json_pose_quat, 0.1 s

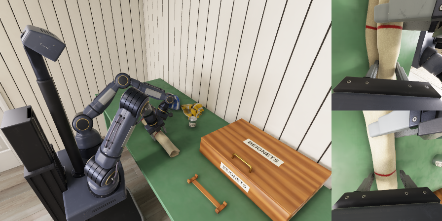R 457 -17 38, 34 0 -94, 94 0 34, 74. L 462 89 33, -59 0 -81, -81 0 59, 45. Base. Camera 31 -784 794, 44 71 -55, 85 -53 -1
{"right": {"position": [0.457, -0.017, 0.038], "rotation": [0.124, 0.696, 0.697, 0.122], "gripper": 0.074}, "left": {"position": [0.462, 0.089, 0.033], "rotation": [0.217, 0.672, -0.673, -0.218], "gripper": 0.045}, "base": [0.000, 0.000, 0.000]}

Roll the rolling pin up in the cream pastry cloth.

{"right": {"position": [0.459, -0.016, 0.033], "rotation": [0.122, 0.697, 0.697, 0.119], "gripper": 0.068}, "left": {"rotation": [0.217, 0.672, -0.673, -0.219], "gripper": 0.040}}
